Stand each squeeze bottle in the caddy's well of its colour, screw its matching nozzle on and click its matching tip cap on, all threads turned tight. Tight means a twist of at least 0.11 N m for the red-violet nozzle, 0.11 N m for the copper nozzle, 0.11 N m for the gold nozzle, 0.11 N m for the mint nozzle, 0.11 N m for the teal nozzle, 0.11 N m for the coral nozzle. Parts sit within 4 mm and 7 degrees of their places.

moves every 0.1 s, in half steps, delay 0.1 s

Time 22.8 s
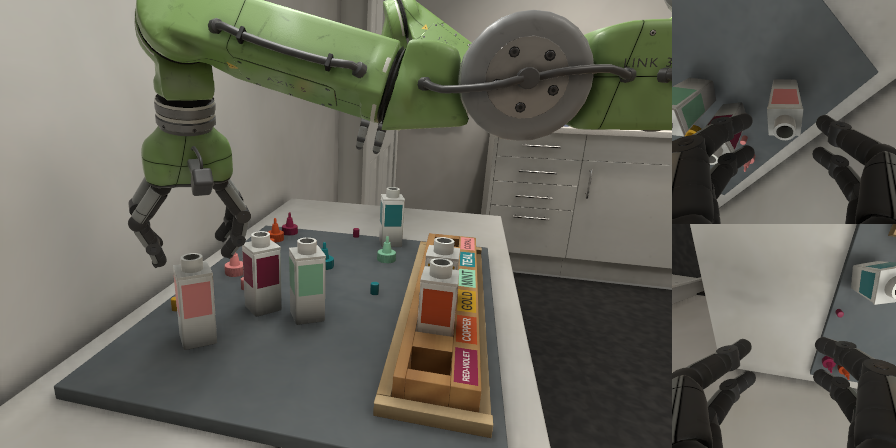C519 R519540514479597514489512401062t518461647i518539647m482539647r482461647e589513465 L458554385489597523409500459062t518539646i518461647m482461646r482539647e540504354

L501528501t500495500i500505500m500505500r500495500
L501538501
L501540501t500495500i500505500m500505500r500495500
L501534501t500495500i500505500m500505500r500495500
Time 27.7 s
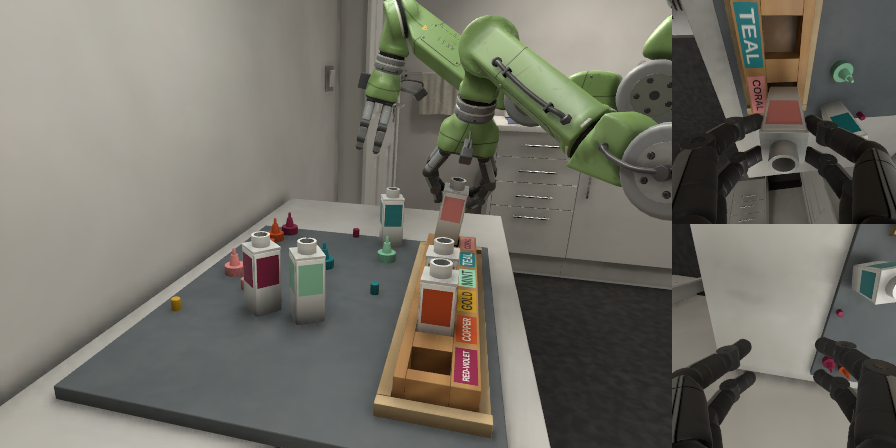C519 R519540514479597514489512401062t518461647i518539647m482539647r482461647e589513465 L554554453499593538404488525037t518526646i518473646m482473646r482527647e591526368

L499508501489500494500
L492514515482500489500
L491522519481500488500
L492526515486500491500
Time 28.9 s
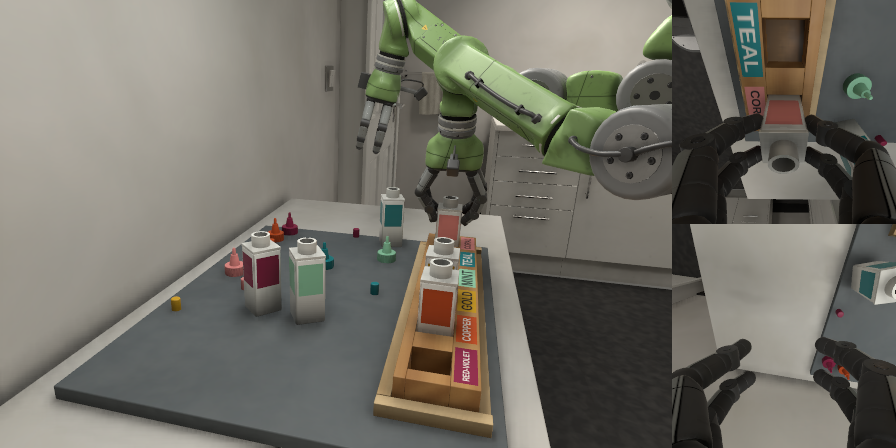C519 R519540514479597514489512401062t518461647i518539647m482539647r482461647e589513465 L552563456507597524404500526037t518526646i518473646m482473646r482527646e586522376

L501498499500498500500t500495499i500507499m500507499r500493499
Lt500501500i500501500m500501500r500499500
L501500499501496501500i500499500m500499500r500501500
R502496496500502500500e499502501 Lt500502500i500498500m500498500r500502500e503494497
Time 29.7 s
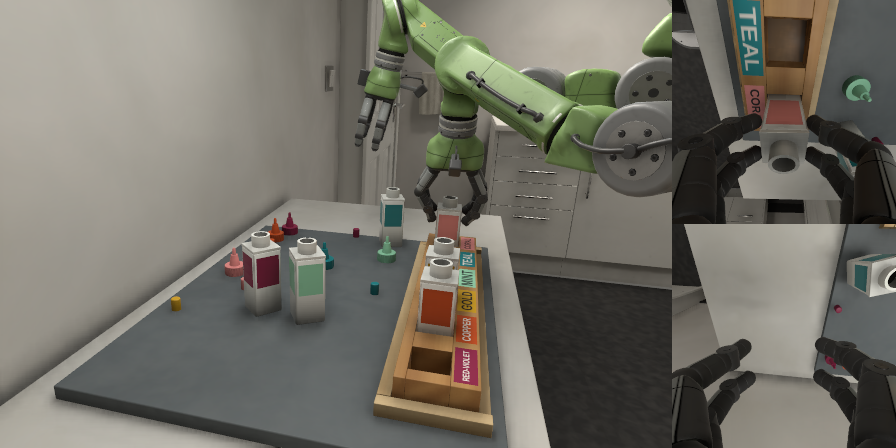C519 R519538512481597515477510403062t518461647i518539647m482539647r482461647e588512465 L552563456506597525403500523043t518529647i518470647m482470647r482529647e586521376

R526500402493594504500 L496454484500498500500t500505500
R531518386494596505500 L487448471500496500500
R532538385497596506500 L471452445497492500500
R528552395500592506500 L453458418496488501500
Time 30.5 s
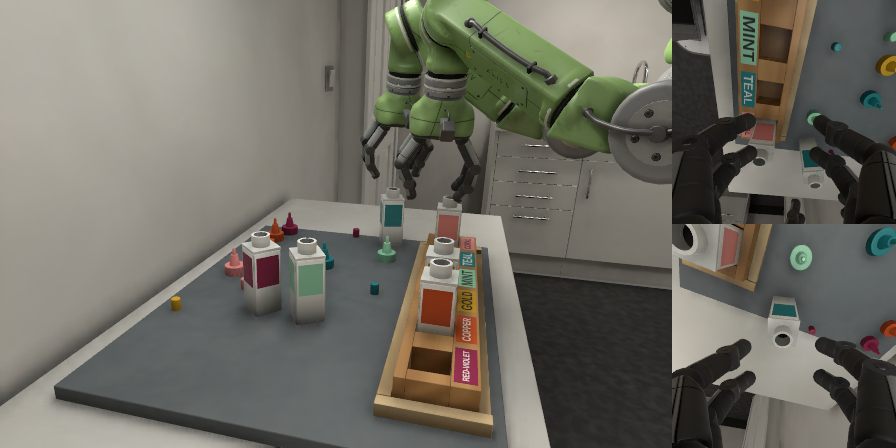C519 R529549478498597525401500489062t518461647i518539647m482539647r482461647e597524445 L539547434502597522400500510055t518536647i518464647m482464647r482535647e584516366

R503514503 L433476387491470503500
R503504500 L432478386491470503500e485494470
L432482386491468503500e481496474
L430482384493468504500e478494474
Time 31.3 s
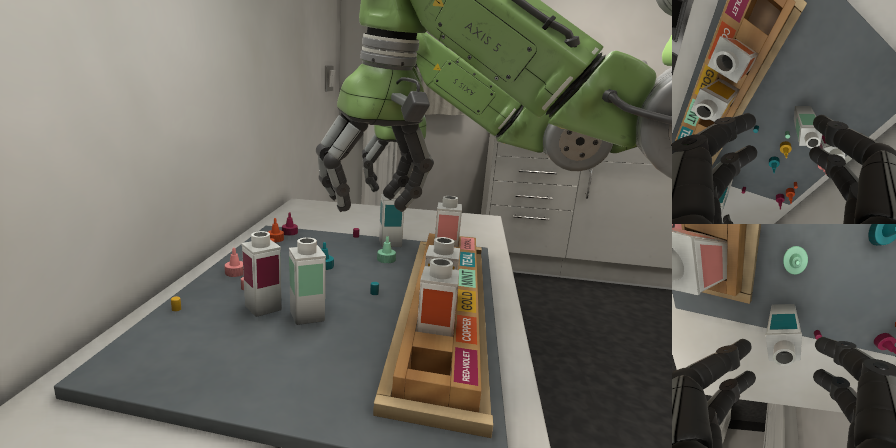C519 R529554478499597526400500497062t518461647i518539647m482539647r482461647e597528444 L509538387490599511406494467055t518536647i518464647m482464647r482535647e578512352

L430490384496468507500
L430490384494470508500
L432492386494470508500e459496470
L432494386497470508500e457496469
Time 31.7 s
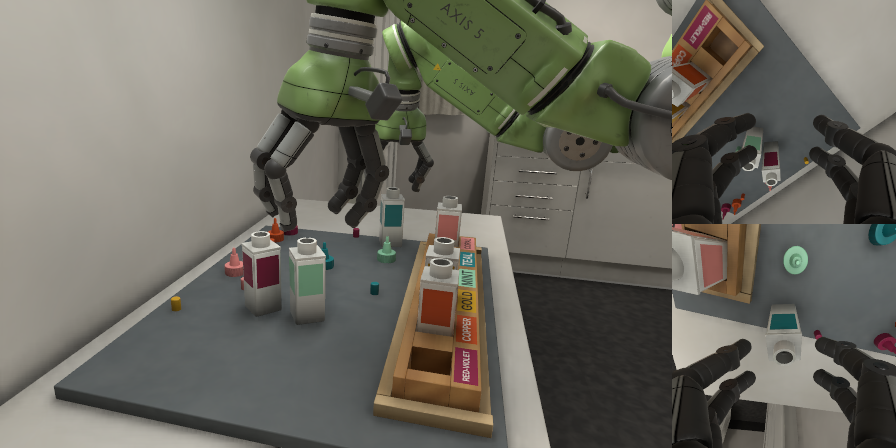C519 R529554478499597526400500497062t518461647i518539647m482539647r482461647e597528444 L494536363484599506416490447055t518536647i518464647m482464647r482535647e571511347

L432498386498470510500
L433502387497472508500
L440508400497476508500
L451512418498482507500
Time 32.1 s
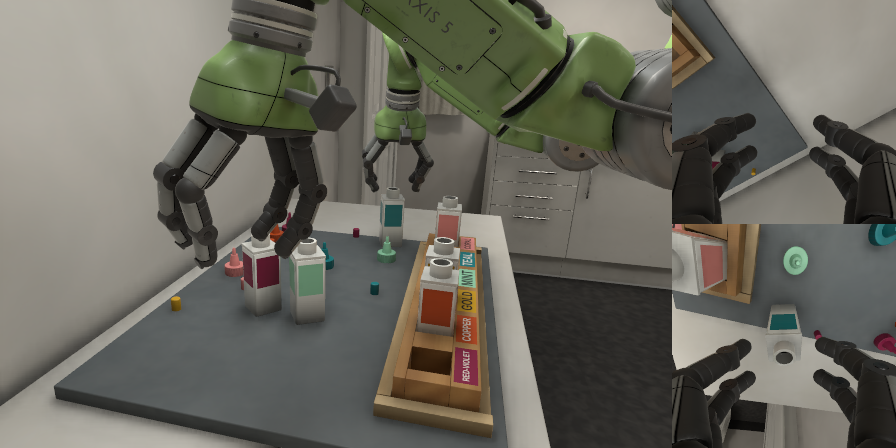C519 R529554478499597526400500497062t518461647i518539647m482539647r482461647e597528444 L478536336479598500431485429055t518536647i518464647m482464647r482535647e559510338

L468516445500488506500
L483516470498492504500
L495510488
hold
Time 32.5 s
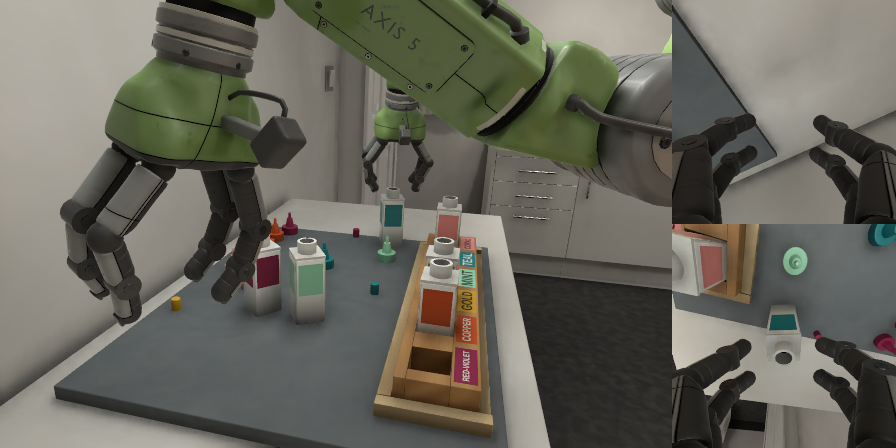C519 R529554477499597526400500497062t518461647i518539647m482539647r482461647e597528444 L471540326476597498437483424056t518536647i518464647m482464647r482535647e556512335

L501498501
hold
hold
hold
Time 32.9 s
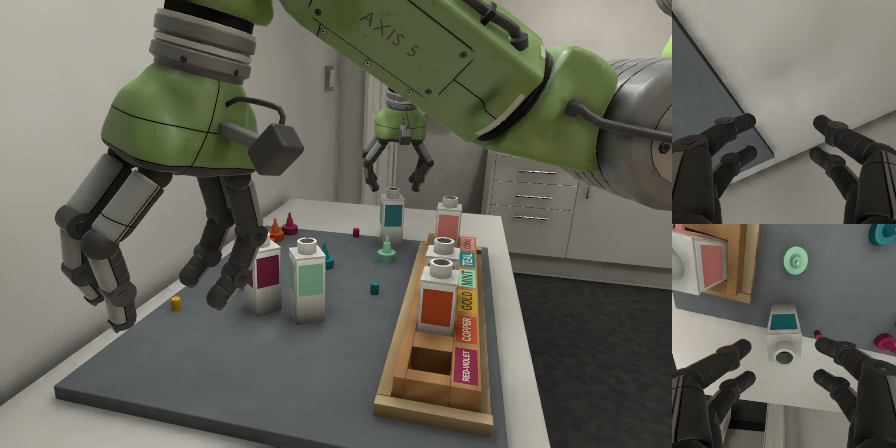C519 R529554478499597526400500497062t518461647i518539647m482539647r482461647e597528444 L471540326476597497437482424056t518536647i518464647m482464647r482535647e556512335

R503498500
L503498503
hold
hold
R503498500
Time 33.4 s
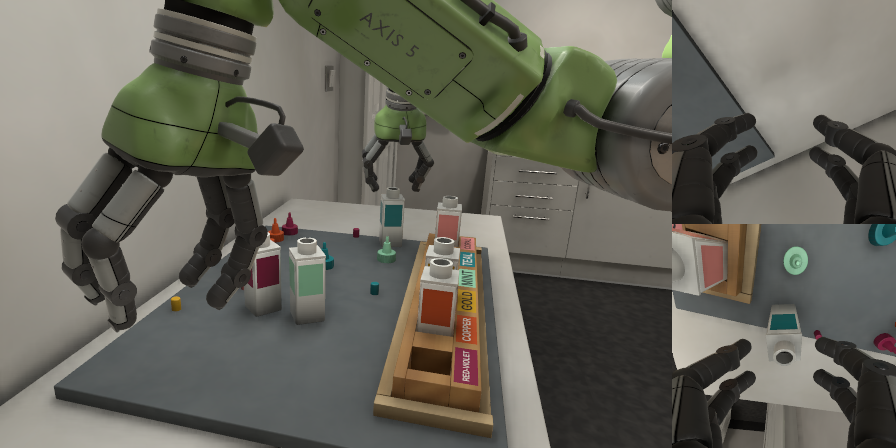C519 R529554478499597526400500497062t518461647i518539647m482539647r482461647e597528444 L471540326476597497437482424056t518536647i518464647m482464647r482535647e556512335

hold
R503506503t500505500i500495500m500495500r500505500
R503520503
R501532504t500505500i500495500m500495500r500505500e504516502
R503540506t500505500i500495500m500495500r500505500e508514500
R503538506t500505500i500495500m500495500r500505500e510512499
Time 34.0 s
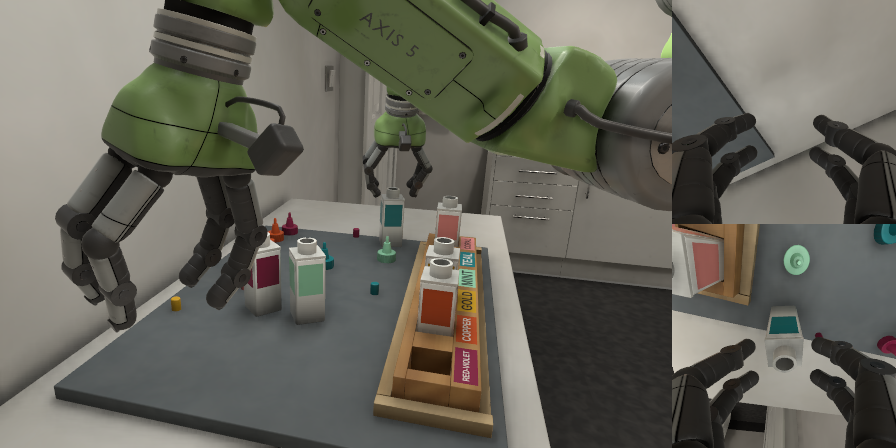C519 R529558478499597526400500497053t518465647i518535647m482535647r482466647e598530444 L471540326476597497437482424056t518536647i518464647m482464647r482535647e556512335

R503530503t500505500i500495500m500495500r500505500e507514499
R501516501t500505500i500494500m500494500r500506500e500512500 Le497498500
Rt500505500i500494500m500494500r500506500
Rt500505500i500494500m500494500r500506500
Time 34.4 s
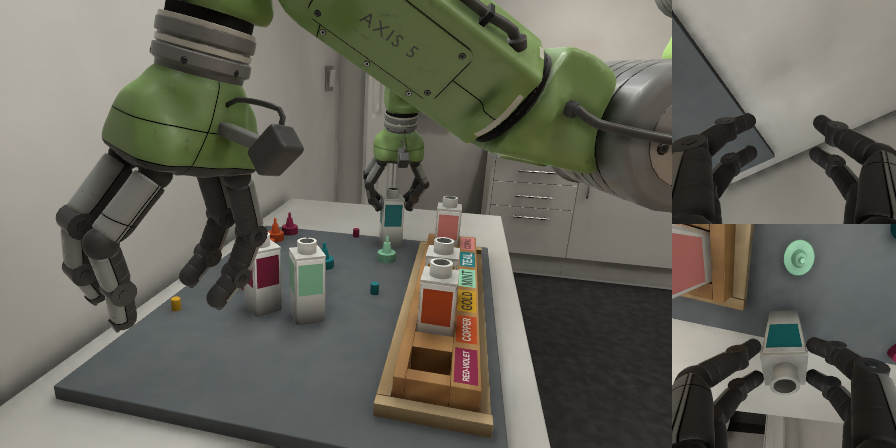C519 R529564479499597526400500497040t518472647i518528647m482528647r482472647e599533444 L471540326476597497437482424056t518536647i518464647m482464647r482535647e556512335

Rt500502499i500496499m500496499r500504499
Rt500505498i500491497m500491497r500509497
Rt500509497i500486495m500486495r500514495
Ri500486496m500486496
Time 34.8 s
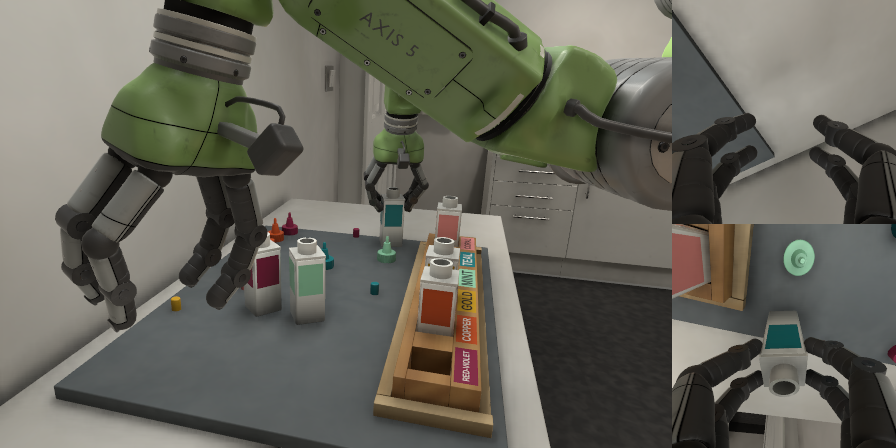C519 R529564479499597526400500497037t518473646i518526646m482526646r482473647e599533444 L471540326476597497437482424056t518536647i518464647m482464647r482535647e556512335

R501490501r500514496
R500478500499498501500t500509498
R492466497497488500500
R478454491496470501500
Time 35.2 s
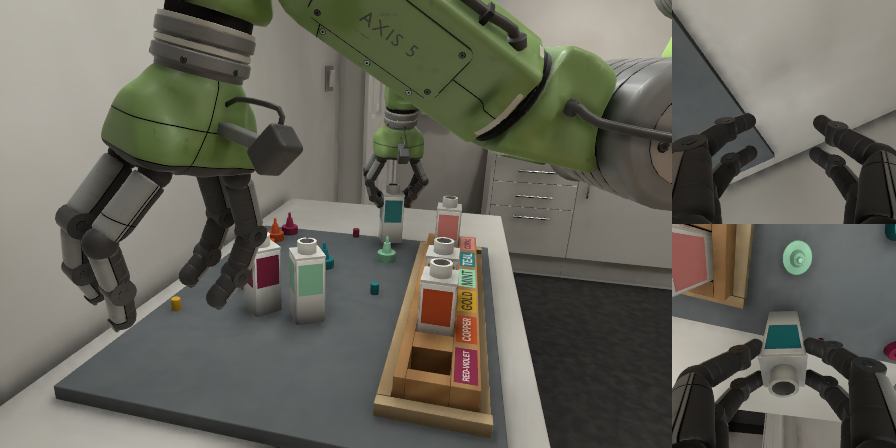C519 R529562479498597525400499495037t518473646i518526646m482526646r482473646e599532444 L471540326476597497437482424056t518536647i518464647m482464647r482535647e556512335

R480444470493450504500e497462497 Le497502500
R499440438490432507500 L503498500
R527442409493422510500
R552454391495418513500
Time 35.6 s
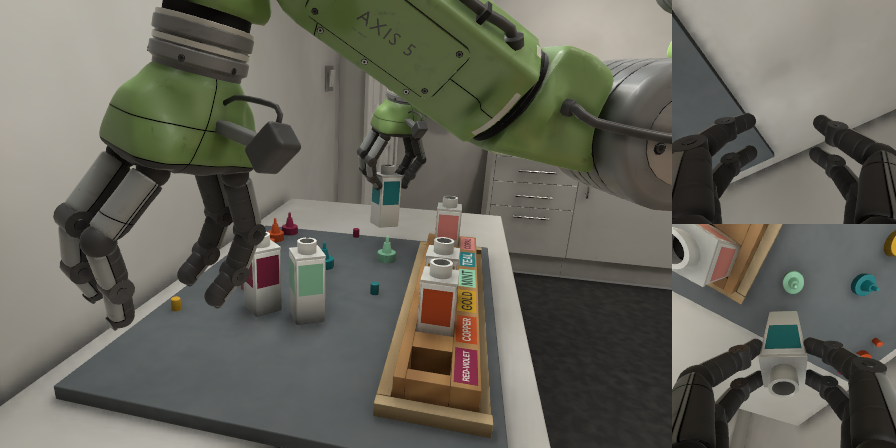C519 R527549467484597516413494451037t518473646i518526646m482526646r482473646e603525442 L471540326476597497437482424056t518536647i518464647m482464647r482535647e556512335

R569470386500418514500
R579488391502420514500
R581506408504426516500e617524481
R580524431505434514500e622522484
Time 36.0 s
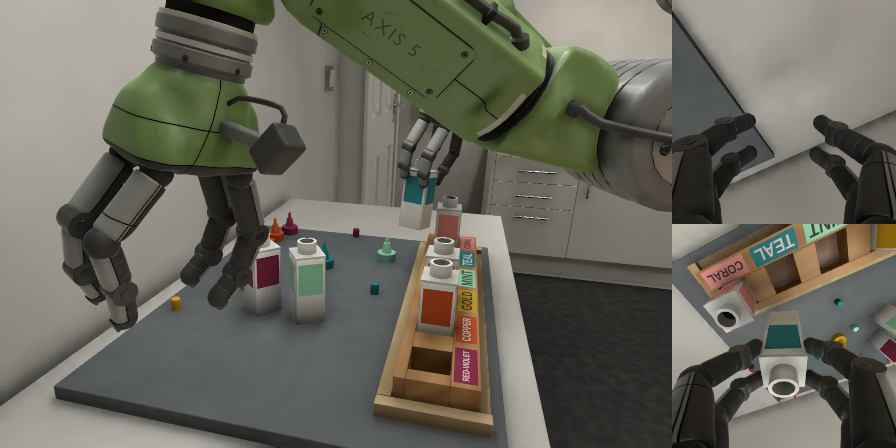C519 R540545446469595506449489415037t518473646i518526646m482526646r482473646e619528437 L471540326476597497437482424056t518536647i518464647m482464647r482535647e556512335

R564532457504452513500
R539530480501476507500
R517520495e518518499 Le500498500
hold
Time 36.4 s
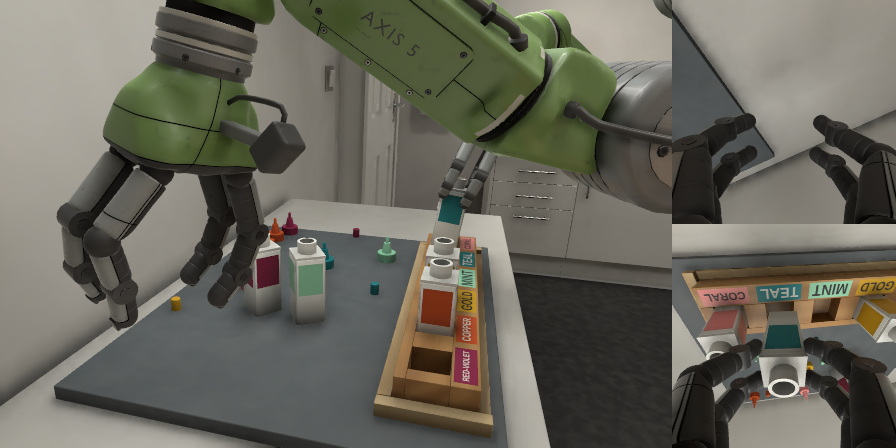C519 R550551438461592498476488404037t518473646i518526646m482526646r482473646e639533435 L471540326476597497438482424056t518536647i518464647m482464647r482535647e555513335

R503502500499500499500
R503500500
hold
R501504501501500499500
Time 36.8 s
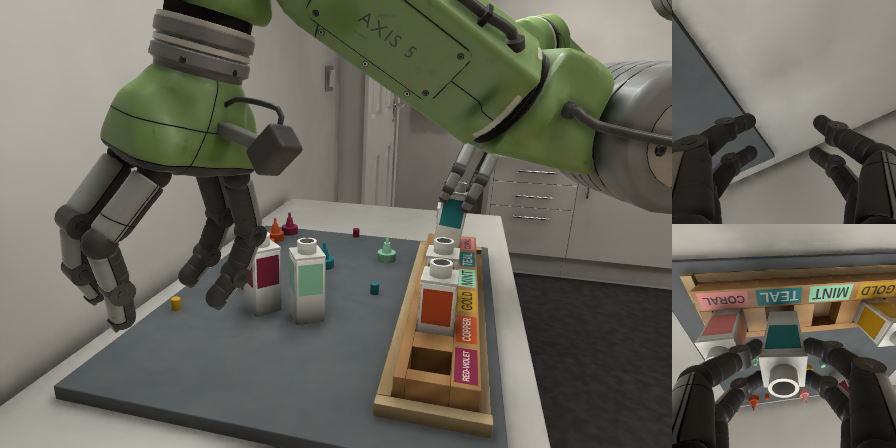C519 R550552438462592498476488404037t518473646i518526646m482526646r482473646e640534435 L471540326476597497437482424056t518536647i518464647m482464647r482535647e555513335

R500512500
R501516501500502497500
R510510505
R510506505503500494500
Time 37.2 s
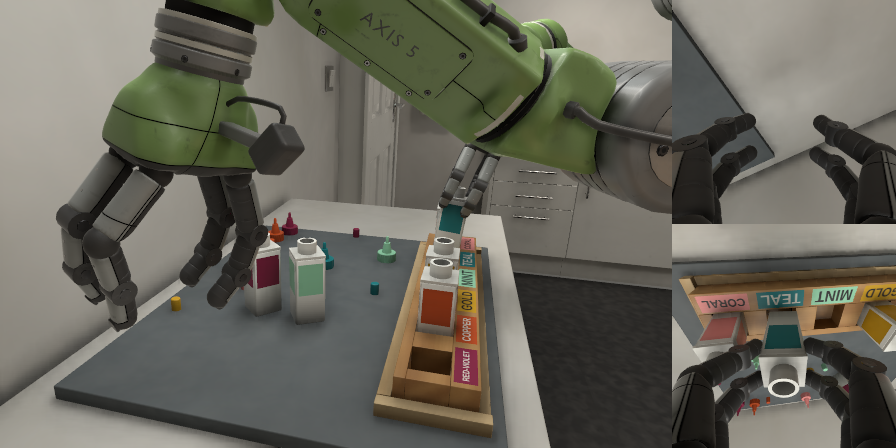C519 R550554438463593498475489404037t518473646i518526646m482526646r482473646e639535435 L471540326476597497437482424056t518536647i518464647m482464647r482535647e555513335

R499508499509500489500
R486514491510500485500
R483522488511500482500
R486526491508500485500
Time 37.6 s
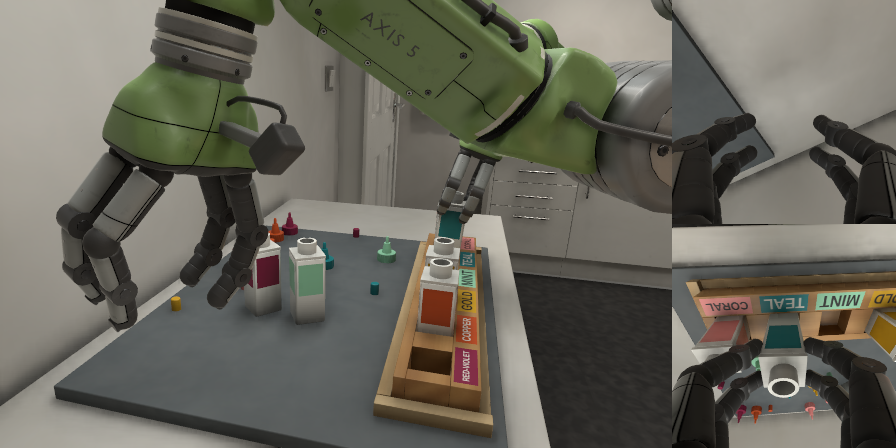C519 R549557438473596505475498403037t518473646i518526646m482526646r482473646e634533436 L471540326476597497437482424056t518536647i518464647m482464647r482535647e555513335

R493526496
R499522499501500499500
R503514500
R503506500
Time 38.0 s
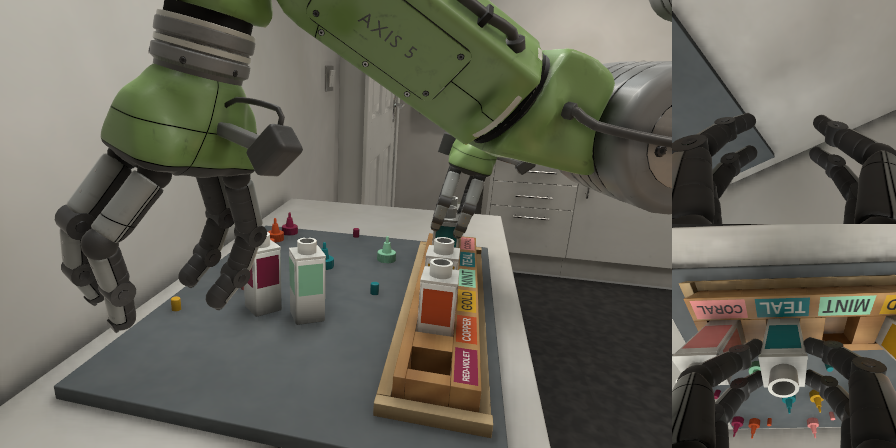C519 R547562437476597507475501403037t518473646i518526646m482526646r482473646e632533436 L471540326476597497437482424056t518536647i518464647m482464647r482535647e555513335

hold
hold
hold
R501498501500498500500t500505499i500493499m500494499r500507499
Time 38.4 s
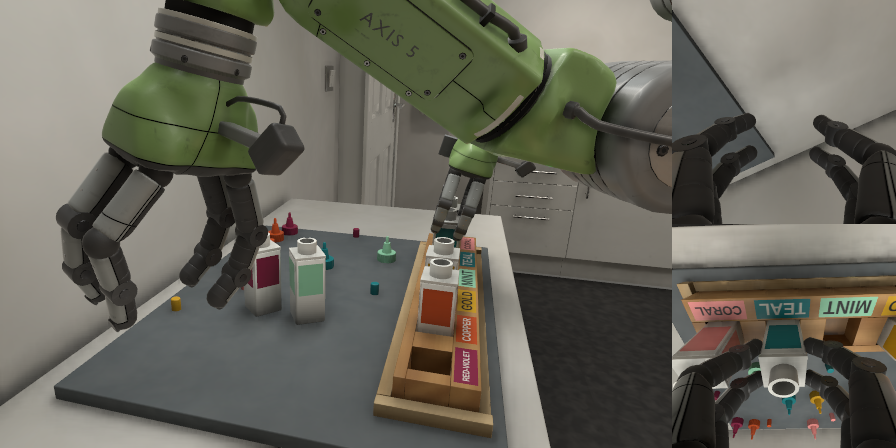C519 R547562437476597507475500403037t518473646i518526646m482526646r482473646e632534436 L471540326476597497437482424056t518536647i518464647m482464647r482535647e555513335

Rt500501500i500499500m500499500r500501500
R503500500500496500500t500499500i500501500m500501500r500499500
Rt500498500i500501500m500501500r500498500
R503500500500496500500t500498500i500502500m500502500r500498500
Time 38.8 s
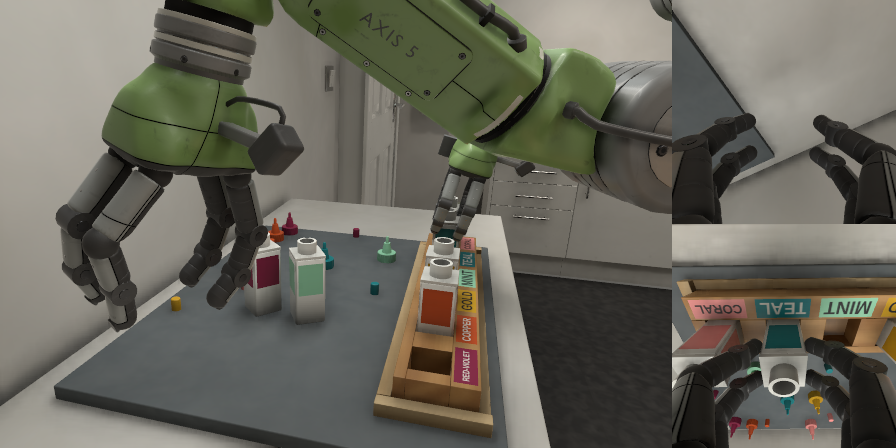C519 R547562437476597506477501403040t518472647i518528647m482528647r482472647e632534436 L471540326476597497437482424056t518536647i518464647m482464647r482535647e555513335

R503496500t500497500i500503500m500503500r500497500
R504484502t500492500i500509500m500509500r500492500
R503472500500498500500t500491500i500510500m500510500r500491500
R499456496499496501500
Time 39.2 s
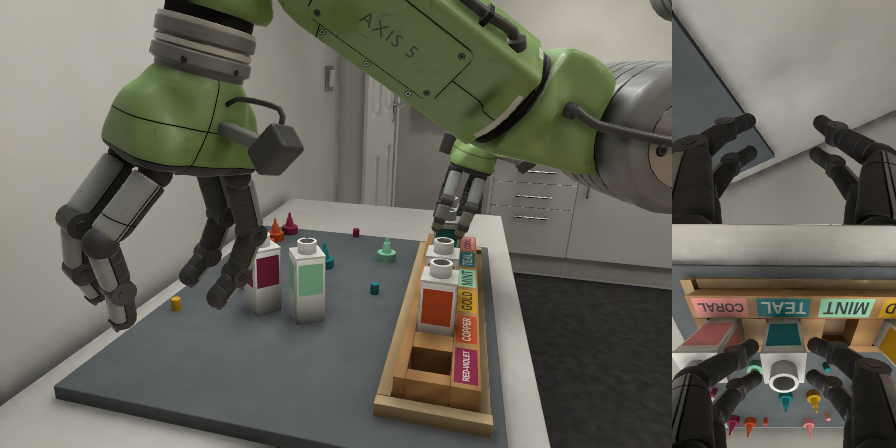C519 R548561437476597506478501402051t518466647i518533647m482533647r482467647e632533436 L471540326476597497437482424056t518536647i518464647m482464647r482535647e555513335

R489448488498494504500
R463450472498486507500
R434460455497478511500
R410472442497472514500
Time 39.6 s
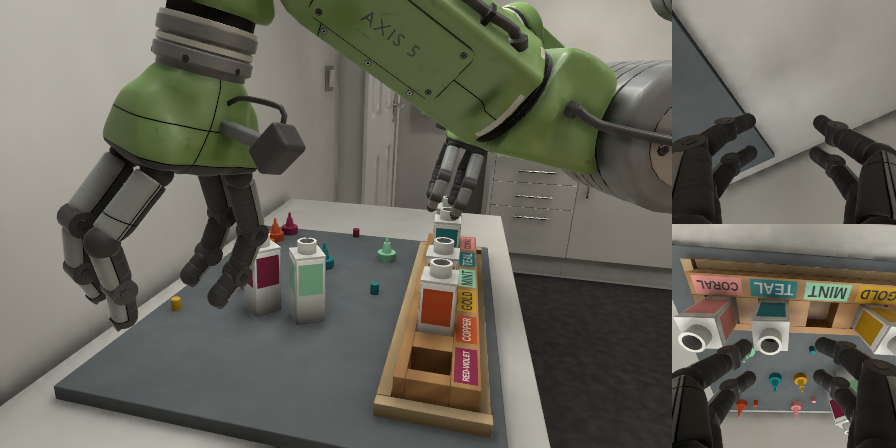C519 R540550431471596502488498401061t518461647i518539647m482539647r482462647e624529435 L471540326476597497438482424056t518536647i518464647m482464647r482535647e555513335

R400482434497470517500
R395490431498470518500
R395494431496470520500
R395502431498470521500
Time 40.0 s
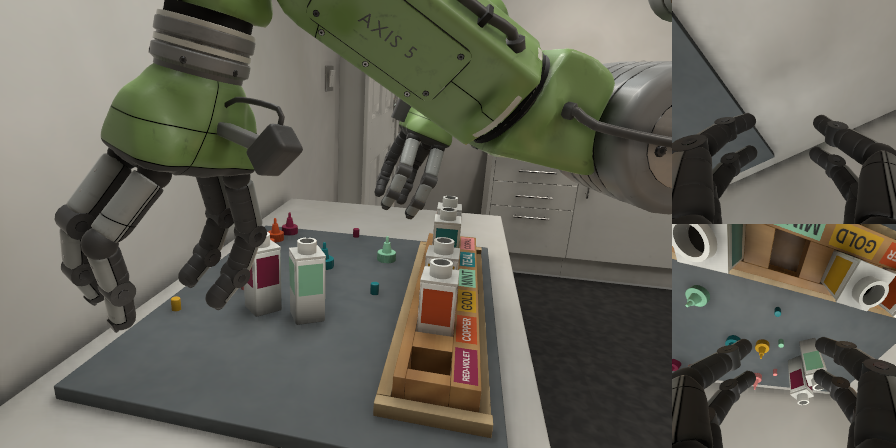C519 R520548419463593495507497400061t518461647i518539647m482539647r482462647e611530433 L471540326476597497437482424056t518536647i518464647m482464647r482535647e555513335

R398510434499472523500e443500482
R410520445499476520500
R429528456499480517500
R456530476500488511500
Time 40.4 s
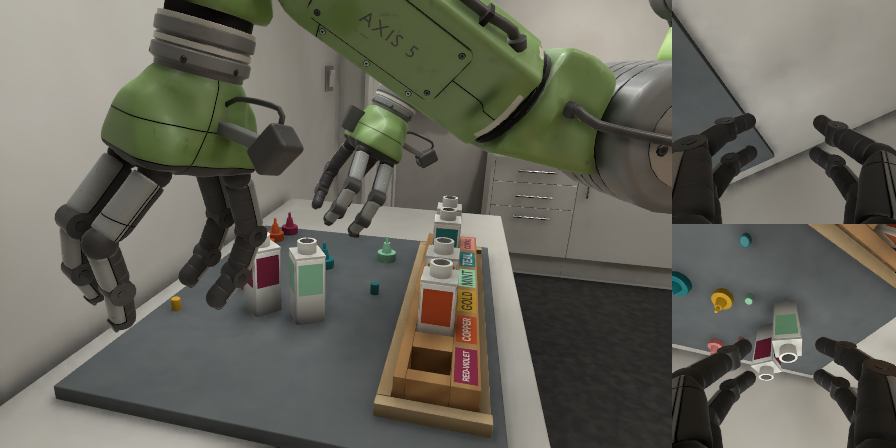C519 R498551404453587486528500404061t518461647i518539647m482539647r482462647e596530428 L471540326476597497437482424056t518536647i518464647m482464647r482535647e556513335

R476526489
R493514498
hold
hold
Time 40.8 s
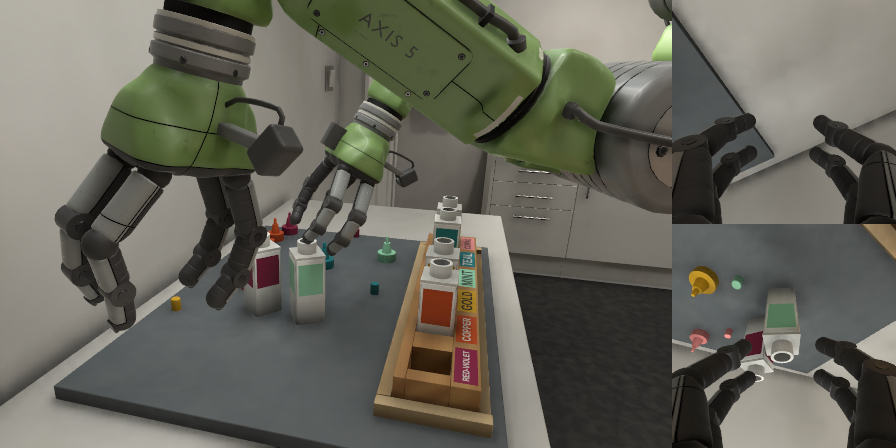C519 R494555403451586485529500404061t518461647i518539647m482539647r482462647e595531428 L471540326476597497437482424056t518536647i518464647m482464647r482535647e556513335

hold
R501500501
R503500503
hold
hold
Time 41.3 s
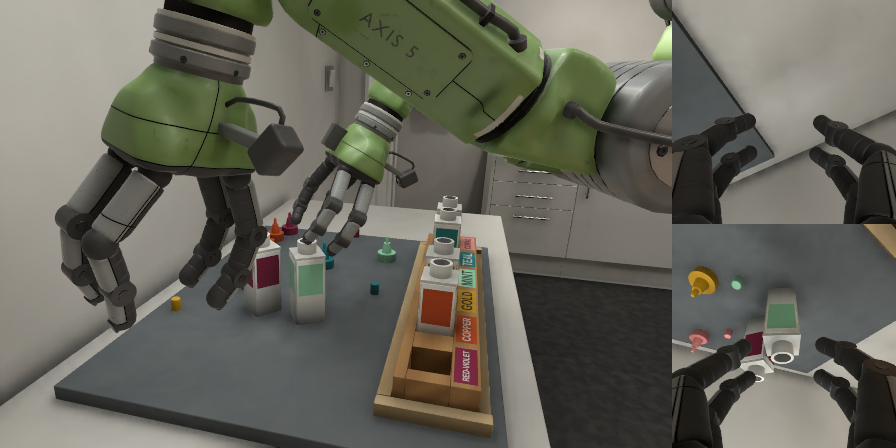C519 R495555403451586485529500404061t518461647i518539647m482539647r482462647e595531428 L471540326476597497437482424056t518536647i518464647m482464647r482535647e556513335

hold
R499512501t500505500i500495500m500495500r500505500
R496528501
R494538500t500505500i500495500m500495500r500505500
